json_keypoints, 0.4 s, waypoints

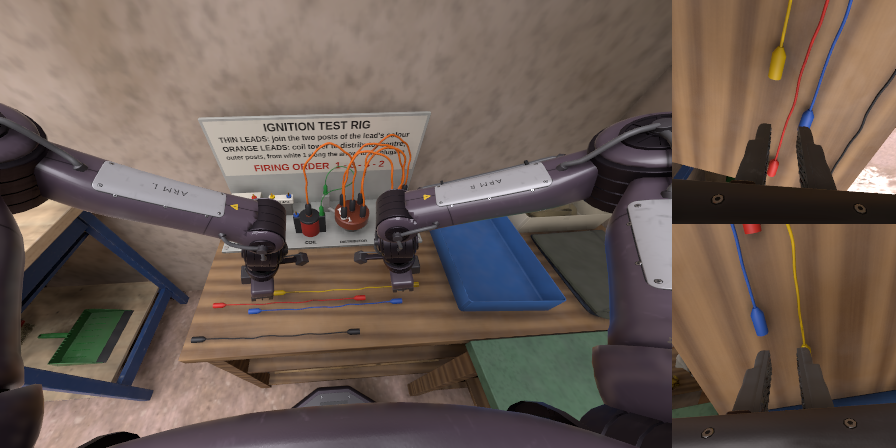R 411 -196 86, 5 -25 -97, 99 -8 8, 22. L 411 176 88, 7 27 -96, -98 -14 -11, 22. Base. Head -3 48. Camera 134 -5 645, 66 -4 -75, -6 -100 0
{"right": {"points": [404.8, -166.2, 201.6, 390.7, -194.5, 84.0, 432.0, -197.7, 87.2]}, "left": {"points": [402.1, 144.3, 203.2, 390.2, 173.2, 85.5, 431.1, 179.0, 90.1]}, "base": [0.0, 0.0, 0.000], "head": [-0.058, 0.839]}

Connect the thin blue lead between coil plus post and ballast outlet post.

{"right": {"points": [388.1, -138.5, 169.2, 368.5, -188.7, 60.0, 410.1, -188.1, 60.2]}, "left": {"points": [389.4, 153.9, 170.4, 368.1, 204.0, 61.5, 409.7, 204.7, 61.6]}, "base": [-0.1, 0.0, 0.000]}
